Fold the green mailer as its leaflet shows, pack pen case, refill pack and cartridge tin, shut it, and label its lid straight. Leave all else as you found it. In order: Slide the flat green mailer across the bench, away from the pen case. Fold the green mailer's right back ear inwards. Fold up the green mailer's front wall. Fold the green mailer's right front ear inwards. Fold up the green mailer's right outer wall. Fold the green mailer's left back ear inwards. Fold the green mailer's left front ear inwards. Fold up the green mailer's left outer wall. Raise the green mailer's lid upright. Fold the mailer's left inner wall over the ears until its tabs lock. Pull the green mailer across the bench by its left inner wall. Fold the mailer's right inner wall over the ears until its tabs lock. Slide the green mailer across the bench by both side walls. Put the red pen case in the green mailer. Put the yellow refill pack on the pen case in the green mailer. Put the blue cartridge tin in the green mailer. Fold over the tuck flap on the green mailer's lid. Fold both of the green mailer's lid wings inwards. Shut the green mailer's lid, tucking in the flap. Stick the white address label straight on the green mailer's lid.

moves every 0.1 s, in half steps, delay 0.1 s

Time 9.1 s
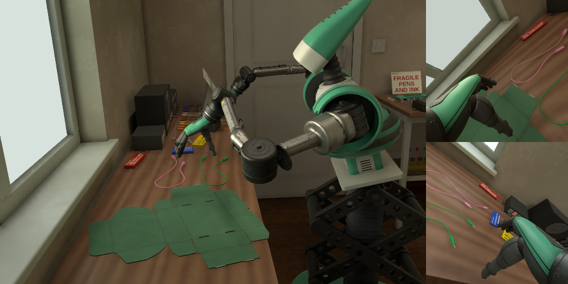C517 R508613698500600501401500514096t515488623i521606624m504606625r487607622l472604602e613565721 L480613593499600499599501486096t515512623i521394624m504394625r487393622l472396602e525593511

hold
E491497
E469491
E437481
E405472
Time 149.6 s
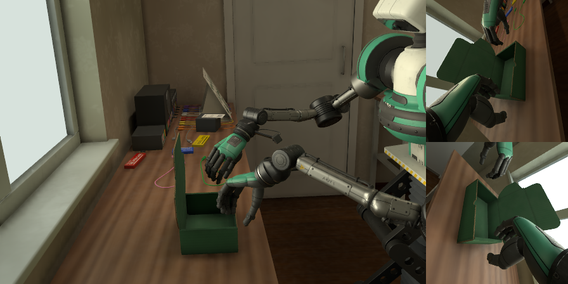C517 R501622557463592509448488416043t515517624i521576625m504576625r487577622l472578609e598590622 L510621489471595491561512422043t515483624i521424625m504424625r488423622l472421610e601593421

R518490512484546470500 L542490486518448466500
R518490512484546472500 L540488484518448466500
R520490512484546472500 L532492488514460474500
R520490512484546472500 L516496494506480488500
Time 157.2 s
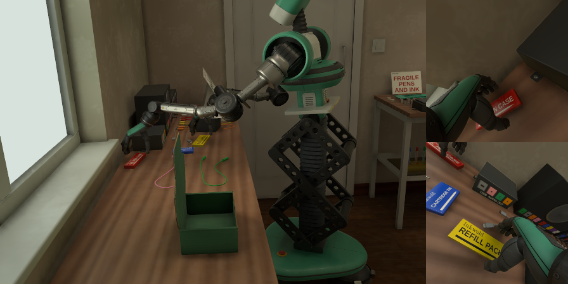C517 R480641751500600500402500522076t515501625i521593626m504592625r487593622l473594607e579604786 L410641691498600492599501484073t515498624i521409625m504409625r488408622l473408608e512589654

hold
hold
R500512500t500505500i500495500m500494500r500495500l500495502 L502512499t500493500i500506500m500506500r500505500l499506501
R501524497t500511500i500489500m500489500r500490500l500489502 L502524499t500487500i500512500m500511500r500511500l499512501
R501530497500498500500t500511500i500489500m500488500r500489500l500488501 L503528501t500487500i500513500m500512500r500512500l500511500
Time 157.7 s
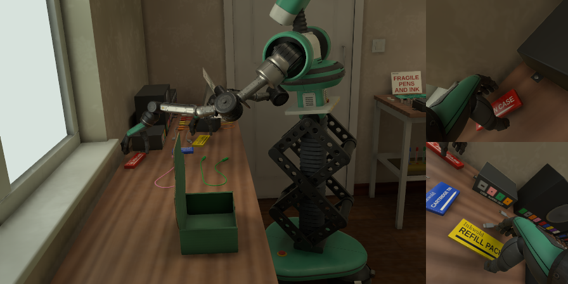C517 R480642751500600500402500522074t515502625i521592626m504591625r487592622l473593608e579604786 L410641691498600492599501484071t515496624i521411625m504410625r488409622l473410609e512588654

R499526498t500511500i500489500m500488500r500489500l500489500 L501526502500502500500t500488500i500512500m500512500r500512500
R500516500t500510500i500488500m500489500r500488500l500490500 L503516501t500490500i500512500m500512500r500512500l500507499
Rt500499500i500497500m501500500r500493500l500496500 L500504500t500491500i500511500m500512500r500512500l500511500
R502502499t500506499m501500499r500499499 Lt500499500i500501500m500499500r500504500l500505500
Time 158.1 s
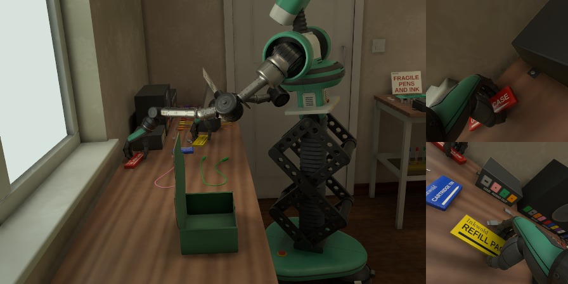C517 R480647751500600500402500521051t515512625i521578626m503578626r487578622l473577609e580605785 L410647691498600492599500483042t515483624i521426626m504425626r488425622l473423609e512589656

Rt501515498i500498499m500499499r500499499 Lt501490498i499502499m500498499
Rt501519498i500494499m500496499 Lt501482496i499504498m500499498
Rt501517498r500498500 Lt501482496i500506498m500503498r500502499
Rt500518498i499490499m500492499l500497500 Lt500482497i500511498m500507499l500502500
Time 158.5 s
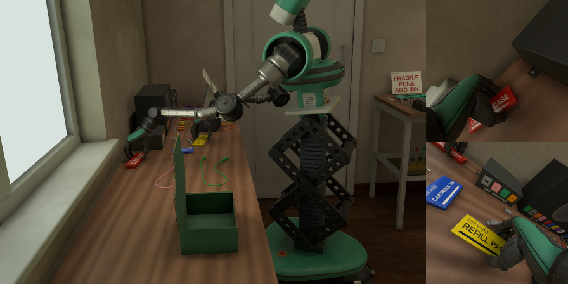C517 R480647751500600500402500521050t516513624i521578625m504578625r487578622l473576609e580605785 L410647691498600492599500483041t516482624i521426625m504425625r487427622l473428609e512589656

R500496500 L500496500t500484497l500503500
R500476500 L500476500r500503499
R500456500 L500456500t499483497m500505499
R500466500 L502464499r500502500
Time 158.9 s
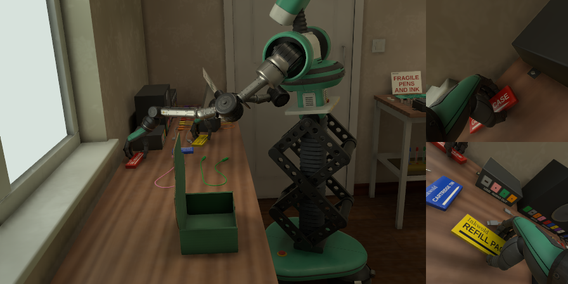C517 R480646751500600500402500521049t516514624i520578626m504577626r487577622l473574609e580605785 L410645691498600491599500483040t516482624i521427625m504427625r487427622l473430609e512589655

R500486500
hold
hold
R519452507e504494523 L543480518500496500500
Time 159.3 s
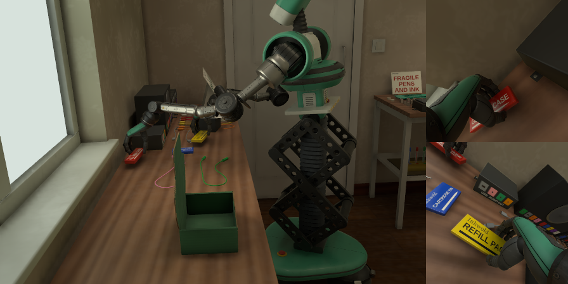C517 R480641751500600501402500521049t516513625i520578626m504577626r487577622l473574609e579604786 L410641690498600492599500483040t515482624i521427625m504427625r487427622l473431609e512589654

R539408517 L586462533500492500500
R556404540500502500500 L606454539500490500500e540528453
R566424562500506500500t499518497 L606454539500490500500
R570448580500508500500 L606456539499490498500
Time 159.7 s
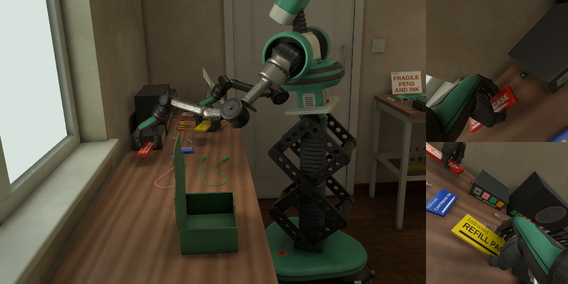C517 R487627755500600500402500522049t516513625i520578626m504577626r487577622l473574609e581603792 L424634696498600492599501488040t515482624i521427625m504427625r487427622l473431609e518594646

R571468593499508498500 L604458540498490496500
R571482597499510498500 L602456541499490498500
R572486599502510499500 L604456540499490498500
R572486599502510499500e585478560 L605456538499490498500
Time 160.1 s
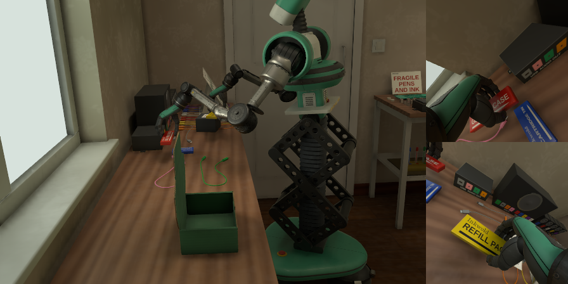C517 R502619774499600499404500528049t515514624i520578626m504577626r487578622l473574609e596603804 L447625705498600491600502495040t515482624i521427625m504427625r487427622l473431609e524598643

R572486599501510497500 L603456538499490498500
R572486599501510497500 L602456539499490498500
R567486593500510500500 L599458538499490498500
R552488571500508500500 L579466532499492498500e491500528
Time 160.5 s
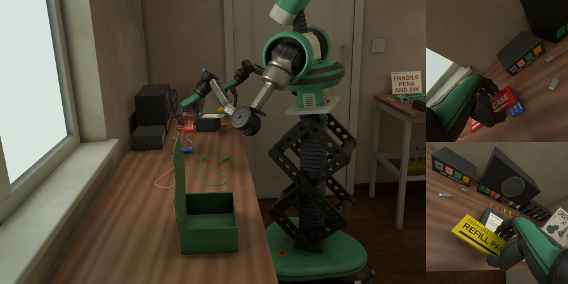C517 R517616795500600500406500535049t515514624i520578626m504577626r487578622l473574609e615597816 L469616713499600491600502503040t515482624i521427625m504427625r487427622l473431609e527602646

R535492548 L554474526e445452490
R526494537502504499500 L541482518501498497500e402392459
R525494535 L538486511500496496500e404376463
R526494537499504498500 L538486507498494496500e428392487
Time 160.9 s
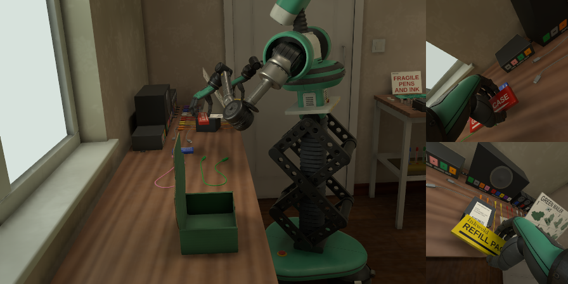C517 R526614808499600500408499539049t515514624i520578626m504577626r487578622l473574609e628591820 L483610720498600492600502506040t515482624i521427625m504427625r487427622l473431609e517592645

R519496527 L527488505e460434499
L510494502499498498500e485474500
R502498499502500499500
L499500498
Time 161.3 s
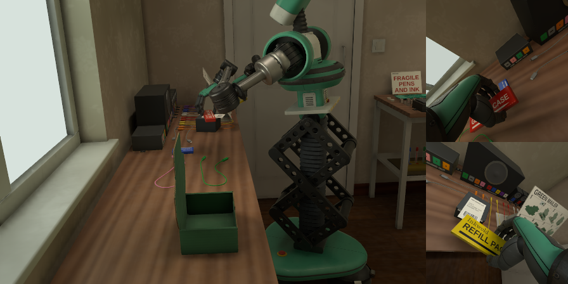C517 R530613813500600499409500541049t515514624i520578626m504577626r487578622l473574609e633587822 L488608721500600491600501509040t515482624i521427625m504427625r487427622l473431609e507577644

R499500498
R500500500 B500501500
Rt498518497m501493498 B499504501
B497509503
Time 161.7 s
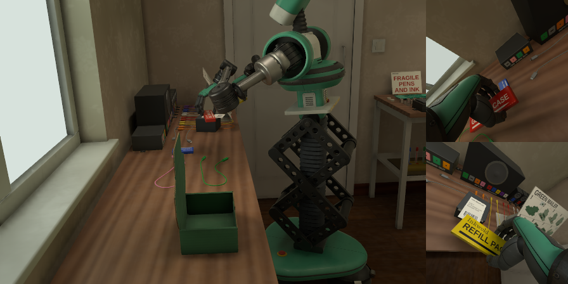C517 R530613813500600500409500541049t515514624i520578626m504577626r487578622l473574609e633587822 L488608721500600491600501510040t515482624i521427625m504427625r487427622l473431609e507577643

B496513505
B495516506
B494520507
Li500509499r501503499 B492523508
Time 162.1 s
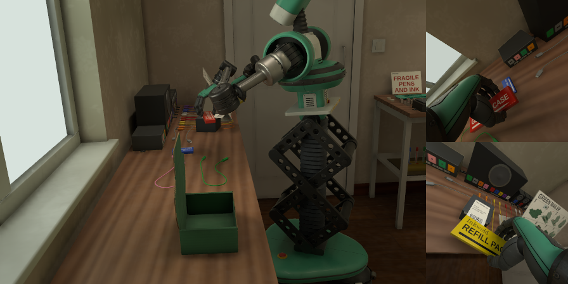C517 R528613807500600500408500540049t514513624i520577626m504578625r487578622l473574609e631587817 L487608714500600491599501511040t515482624i521427625m504427625r487427622l473431609e507577637

B491527510
Rt501518498i501491499 B490530511
B490533512
B489536513
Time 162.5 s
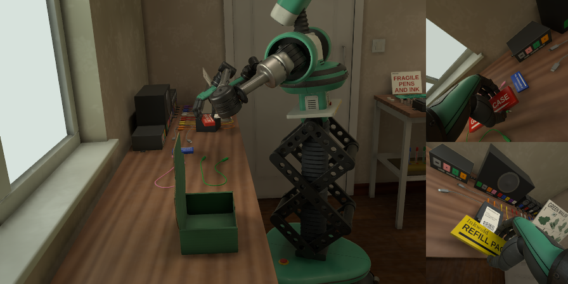C517 R524613793500600500407500537049t514513624i521577626m504578625r487578622l473574609e626587805 L486608699501600491599501514040t515482624i521427626m504427625r488427622l473431609e508577622

B488539514
B486542515
B485544516
B485546516
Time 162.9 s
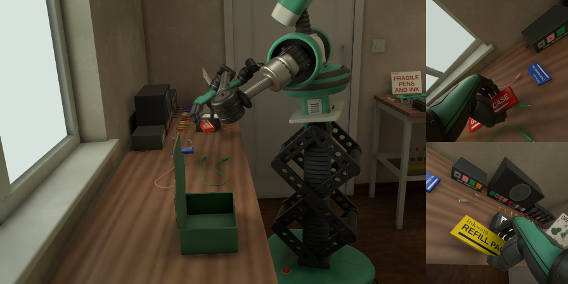C517 R518613772501600500406500533049t514513624i522577626m504577625r487578622l473574609e620587789 L484608676501600491598501518040t515482624i521427626m504427625r488427622l473431609e510577601

Rt502519497 B484548517
B484550518
B483552519
B483553519
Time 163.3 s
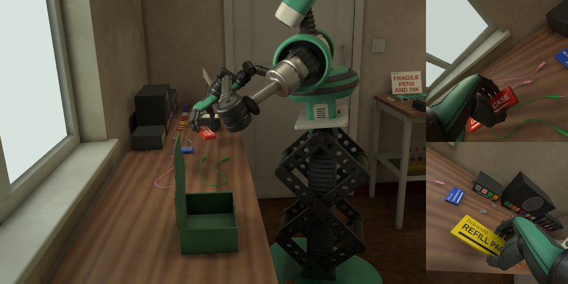C517 R513613745500600500404500528049t515513624i522577626m504577625r487578622l473574609e614587768 L484608648501600491597501523040t515482624i521427626m504427625r488427622l473431609e513577574

B482554520
B482555520
B482555520
B482555520
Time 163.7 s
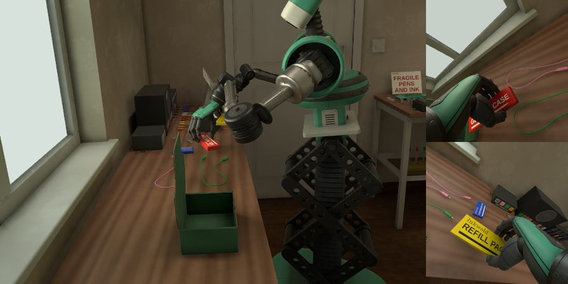C517 R509613715500600500403500522049t515513624i522577626m504577625r487578622l473574609e608587743 L486608616502600491596501529040t515482624i521427626m504427625r488427622l473431609e519577544

B481556520
B481556520
B482555519
B483554519
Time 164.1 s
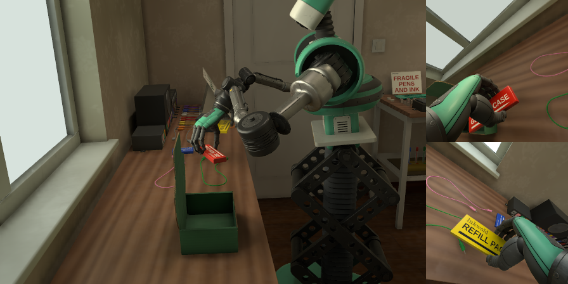C517 R506613683500600500401500516049t515513624i522577626m504577625r487578622l473574609e603587718 L489608583503600491594501535040t515482624i521427626m504427625r488427622l473431609e527577514

B483553519
B483551519
B483550518
B484548517
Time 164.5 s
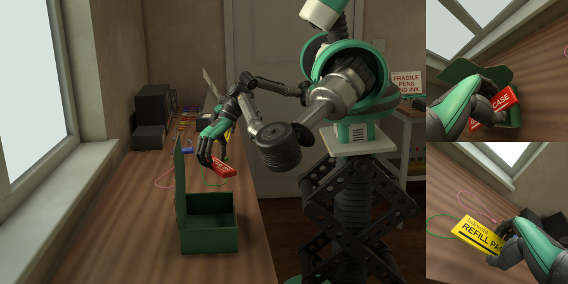C517 R505613654500600501401500511049t515513624i522577626m504577625r487578622l473574609e600587694 L494608553503600492592501540040t515482624i521427626m504427625r488427622l473431609e536577485

B485546517
B486544516
B487542515
B488539514
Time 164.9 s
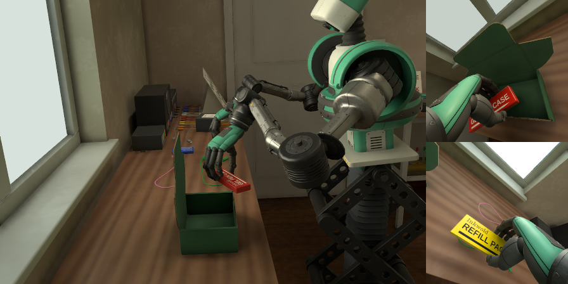C517 R506613627500600501400500505049t515513624i522577626m504577625r487578622l473574609e599587672 L501608526503600492589501545040t515482624i521427626m504427625r488427622l473431609e546577461

B488536513
B489533512
B490530511
B492526510
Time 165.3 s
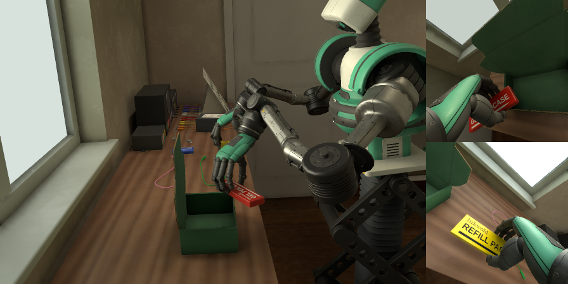C517 R508613606500600501400500501049t515513624i522577626m504577625r487578622l473574609e599587655 L506608505504600492588501548040t515482624i521427626m504427625r488427622l473431609e554577442

B493523508
B494520507
B495516506
B496512504
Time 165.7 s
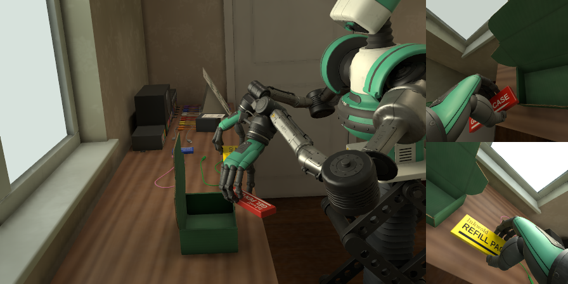C517 R509613593500600501400500499049t515513624i522577626m504577625r487578622l473574609e599587644 L510608492504600492586501551040t515482624i521427626m504427625r488427622l473431609e560577430

B497509503
hold
hold
hold
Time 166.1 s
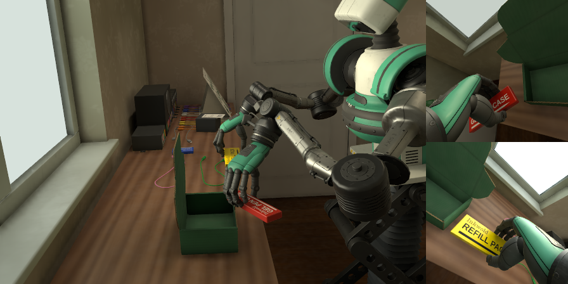C517 R510613588500600501400500498049t515513624i522577626m504577625r487578622l473574609e599587640 L512608487504600492586501551040t515482624i521427626m504427625r488427622l473431609e562577425

hold
hold
hold
hold
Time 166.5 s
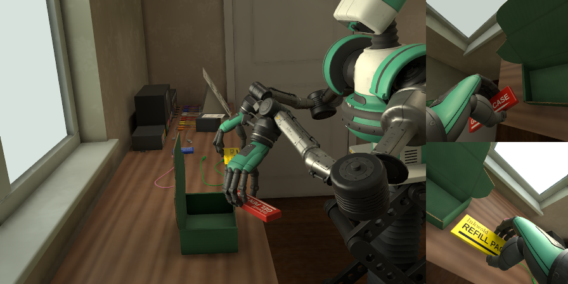C517 R510613589500600500400500498049t515513624i522577626m504577625r487578622l473574609e599587640 L512608487504600492586501551040t515482624i521427626m504427625r488427622l473431609e562577426

hold
hold
Ri499491498r501498500 L481510540500514500500
L463522577500526500500
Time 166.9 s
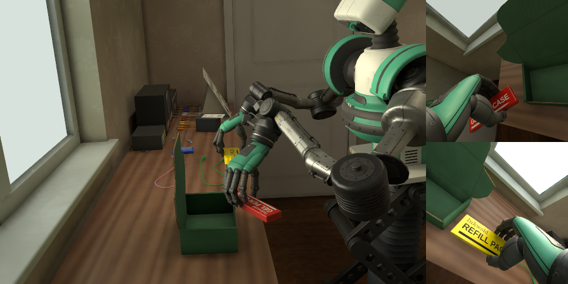C517 R510613589500600500400500498049t515513624i522577626m504577625r487578622l473574609e599587640 L512608487504600492586501551040t515482624i521427626m504427625r488427622l473431609e562577426

L454526593500530500500
L454526595500532500500
L457524593502532500500e465500559
L457524591502532502500e469498558
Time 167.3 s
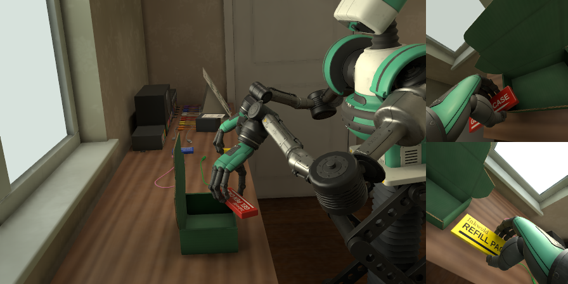C517 R510613589500600501400500498049t515513624i521577625m504577625r488578622l473574609e599587640 L503613505503600491595500532040t515482624i521427626m504427625r488427622l473431609e554580438

L457530591502532502500e475500560
L459538589502530502500e479504560
L463554575502526502500
L471574560500520502500
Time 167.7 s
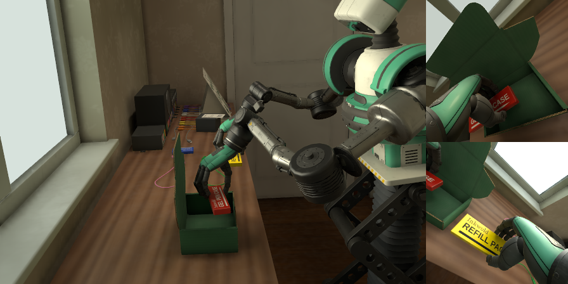C517 R510613588500600501400500498049t515513624i521577625m504577625r488578622l473574609e599587640 L493620525501600491600500509040t515482624i521427626m504427625r488427622l473431609e548579451

L485590534500512502500
L496596512i500510498m500504499r500502500
L500570500
L502540500502500500500e506508502
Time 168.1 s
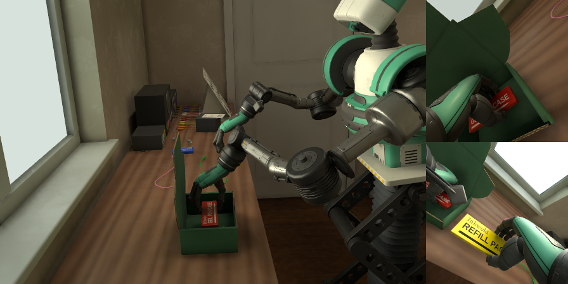C517 R510613589500600501400500498049t515513624i521577625m504577625r488578622l473574609e599587640 L489638533500600490600500500040t515482624i521427626m504427625r488427622l473431609e549585459

L502524500
L500520500
L500514498
hold
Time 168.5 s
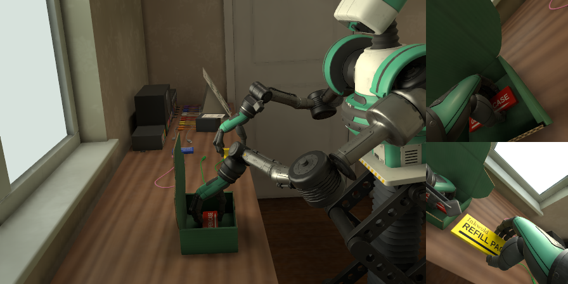C517 R510613589500600501400500498049t515513624i521577625m504577625r488578622l473574609e599587640 L489645533500600491600500499040t515482624i521427626m504426626r488426622l473431609e550587460

hold
L502498500
Lt500486497i500507498m500503499
Lt500495500i500502500m500501500r500501500
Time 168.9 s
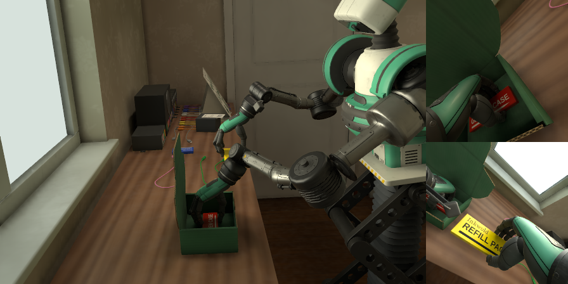C517 R510613589500600501400500498049t515513624i521577625m504577625r488578622l473574609e599587640 L489646533500600491600500499040t515482624i521427626m504426626r488426622l473431609e551587460

Lt500501500i500499500m500499500r500499500l500499500
Lt500501500i500499500m500499500r500498500l500498500
Lt500502500i500498500m500498500r500498500l500497500
Lt500502500i500498500m500497500r500497500l500497500
Lt500505500i500494500m500494500r500493500l500493500
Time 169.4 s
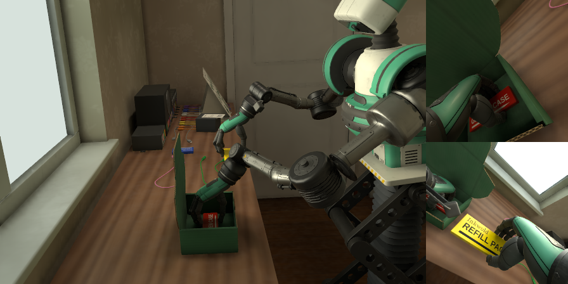C517 R510613589500600501400500498049t515513624i521577625m504577625r488578622l473574609e599587640 L489646533500600491600500500045t515484624i521425626m504424626r488424622l473428609e551587460

Lt500508500i500490500m500491500r500490500l500485500
L500500500t500506500i500492500
Lt500503500r500496499
hold
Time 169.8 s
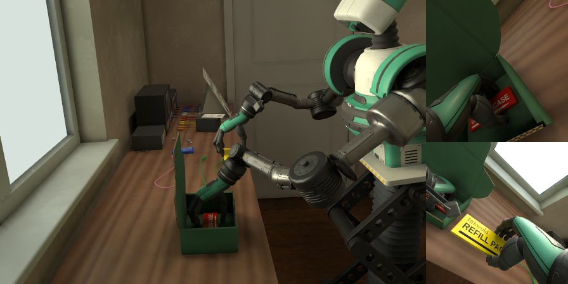C517 R510613589500600501400500498049t515513624i521577625m504577625r488578622l473574609e599587640 L489646533500600491600500500061t515492624i522415626m504415626r488414622l473413609e551587460

hold
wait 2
L500490500
L500446498
L500402490
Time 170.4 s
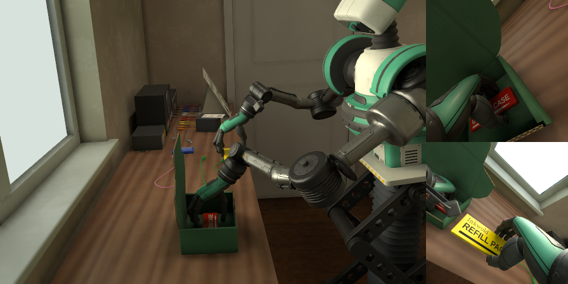C517 R510613589500600500400500498049t515513624i521577625m504577625r488578622l473574609e599587640 L489644533500600491600500500062t515492624i522415626m504415626r488414621l473413609e551587460

L509394462e491464450
R498500492 L517412428502500500500e503466420
R485506454 L524440398504500500500
R469512413500502500500 L526464382504500498500
